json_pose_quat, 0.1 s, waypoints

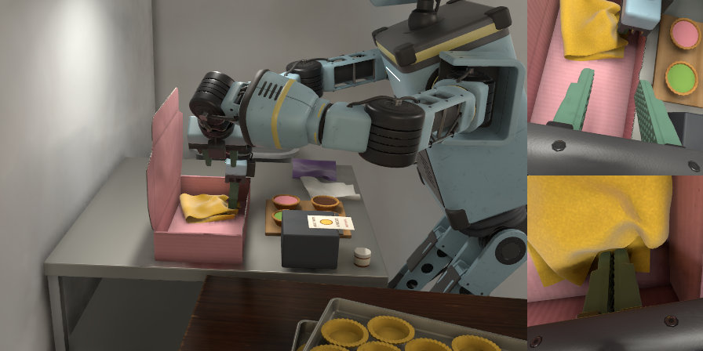R 535 134 16, 6 1 -100, 5 -100 -1, 2. L 551 294 182, -1 -64 -77, -100 2 0, 40. Base. Camera 460 1450 580, 0 -94 -35, -100 -1 3
{"right": {"position": [0.535, 0.134, 0.016], "rotation": [0.004, -0.999, -0.024, -0.032], "gripper": 0.002}, "left": {"position": [0.551, 0.294, 0.182], "rotation": [0.243, 0.658, -0.671, 0.241], "gripper": 0.040}, "base": [0.000, 0.000, 0.000]}

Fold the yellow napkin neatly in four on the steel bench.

{"right": {"position": [0.535, 0.132, 0.030], "rotation": [-0.002, -0.999, -0.024, -0.035], "gripper": 0.005}, "left": {"position": [0.551, 0.293, 0.182]}}
